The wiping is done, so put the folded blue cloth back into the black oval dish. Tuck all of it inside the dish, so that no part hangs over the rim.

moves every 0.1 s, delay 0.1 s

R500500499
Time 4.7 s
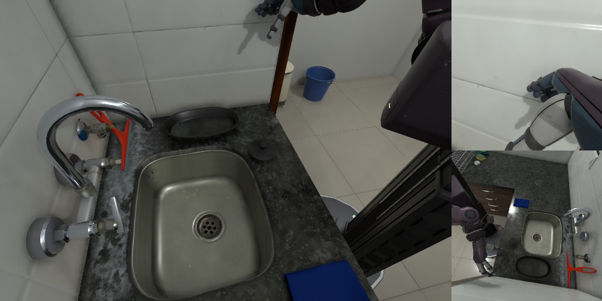C548 R527552411433574507478471593081t513490603i518589604m503590605r489590602l476588586e609494418

R500502498499500500500
R500509496496500498500
R501521490491500494500e492505502
R503536483485500490500e487508503
R506549474478500486500e481513505
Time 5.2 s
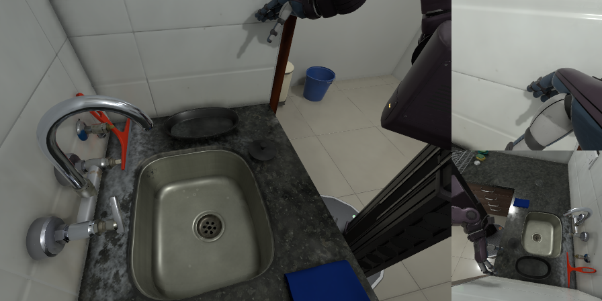C548 R527558408436577501477480595081t513490603i518589604m503590605r489590602l476588586e606496419

R511560464471501482500e476518508
R517567453465503478500e472523509
R525567441459505476500e469529509
R532562429454509473500e468535510
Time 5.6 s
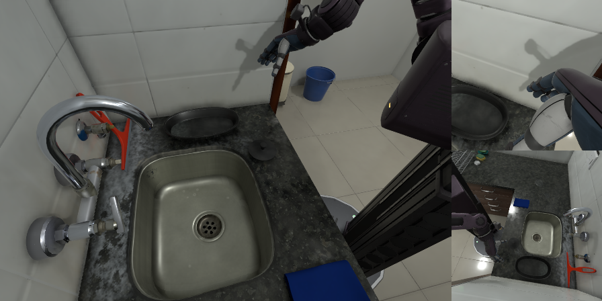C548 R533583391457584467481527594081t513490603i518589604m503590605r489590602l476588586e595505422

R538553419450513470500e466541509
R540540412448518467500e466547509
R538524409447524464500e466554508
R533509410447530461500e469558506
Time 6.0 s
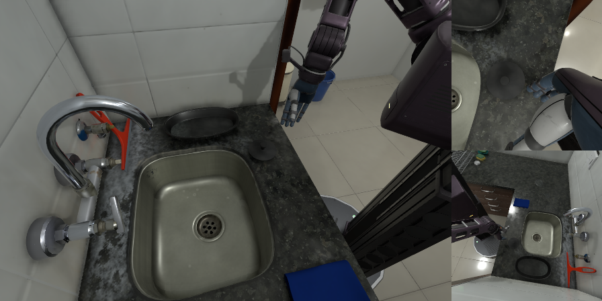C548 R546601362473563427513577562081t513490603i518589604m503590605r490590602l476588586e585517424

R523496417450535458500e473561504
R511489428455538455500e477566501
R501488439460541452500e481571497
R493493452466542450500e487569494
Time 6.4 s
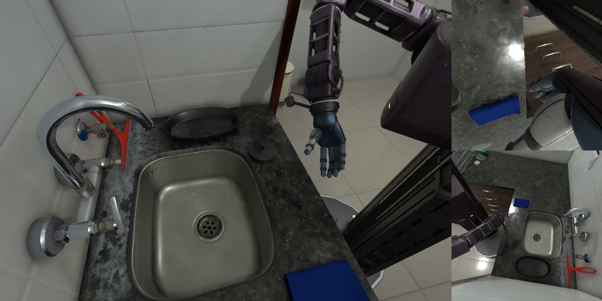C548 R554599324453521414574562474081t513490603i518589604m503590605r489590602l476588586e572547424

R489502463473542447500
R490512472480540446500e497564487
R495522479486536446500e502565486
R504530484492531447500e506560484
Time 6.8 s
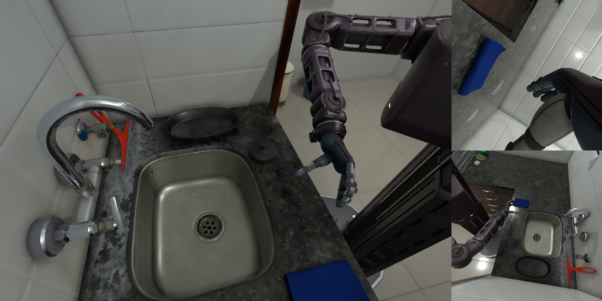C548 R550600312430534437566497425081t513490603i518589604m503590605r489590602l476588586e570565420

R513532487497525449500e509552483
R522532488500520452500e510545482
R527529489502515457500e511538482
R529523491503511463500e510530484
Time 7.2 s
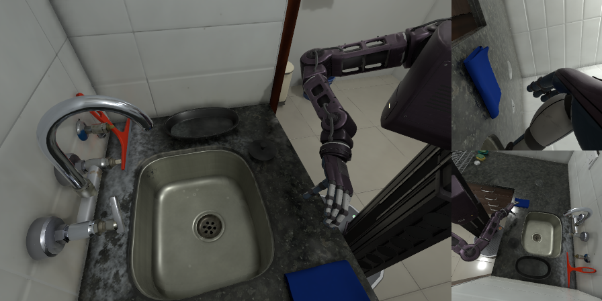C548 R554614307451576457516460410081t513490603i518589604m503590605r489590602l476588586e573587413

R529518493504507469500e510525486
R526513494504504475500e508519488
R520507495503502482500e506513491
R512504497502501489500
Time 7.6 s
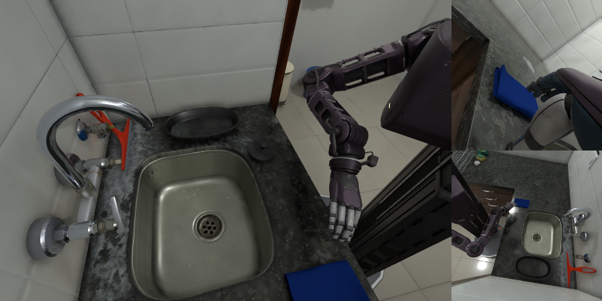C548 R568623304488593465486464408081t513490603i518589604m503590605r489590602l476588586e577599406

R505502499
hold
hold
Rt509496499i501505498m500506499r500505498l499503498
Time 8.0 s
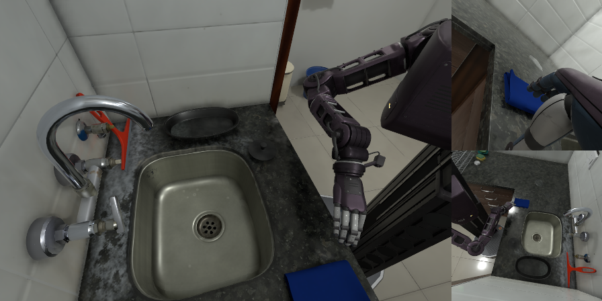C548 R570624303494594467483466407081t513490603i518589604m503590605r489590602l476588586e577599406

Rt519488494i502509496m500516495r498517492l496506496
Rt519484491i502507497m500518494r497517492l496505497
Rt519487490i502507496m500518492r497516490l496505496
Rt519493491i501507496m500514493r498514490l497505496
